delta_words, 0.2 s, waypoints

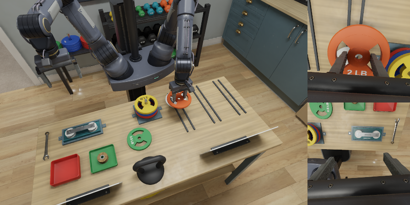R -377 481 527, 0 100 0, -90 0 -43, 110. L 118 737 639, 0 100 0, -94 0 -34, 52. Base. Camera 874, -2 77 64, 100 3 0

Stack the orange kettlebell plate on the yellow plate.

R right 0 L left 52 up 16 away 1 tipaway 0 close 10 B500500500
